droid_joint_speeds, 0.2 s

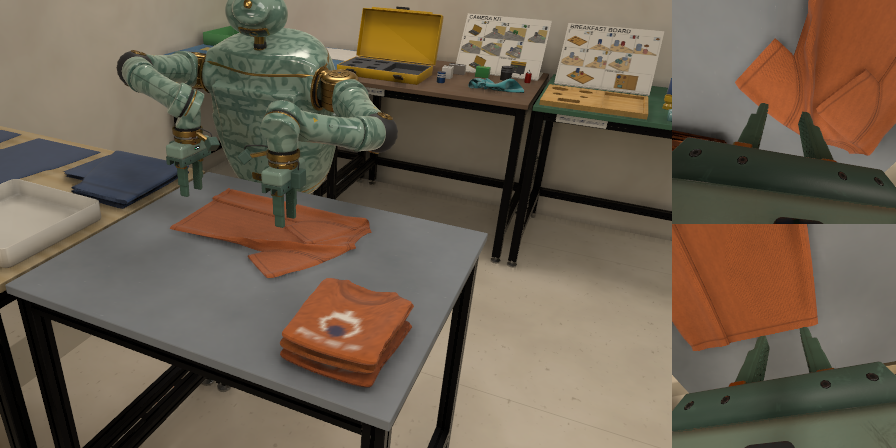R joints 120 -1 -101 69 -106 101 -53, 561 51 93, 2 -1 -100, 100 0 2, 41. L joints 99 46 -67 79 129 -135 -10, 615 342 105, 2 3 -100, -100 -1 -2, 41. Torso joints 180. Base. Camera 1633 915 686, -81 -36 -45, -42 91 3

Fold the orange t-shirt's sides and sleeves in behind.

[-0.08, -0.20, -0.09, -0.60, 0.08, 0.05, -0.43, 0.62, 0.03, -0.46, 0.07, -0.73, -0.18, 0.02, -0.31, 0.63, 0.000, 0.000, 0.000, 0.00]
